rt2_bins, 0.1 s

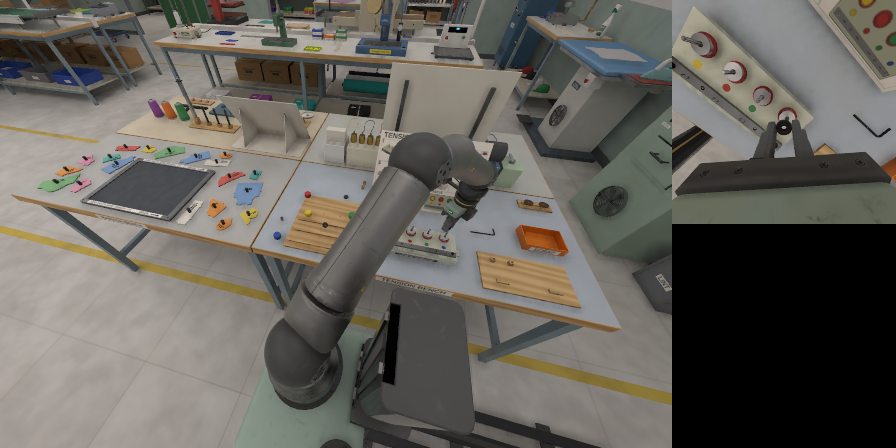R -302 -520 112, 3 0 -100, -67 -74 -2, 22. Base. Camera -49 75 735, 16 -62 -77, -97 -25 0

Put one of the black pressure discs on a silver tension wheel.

0 126 128 126 128 129 126 223 128 128 128
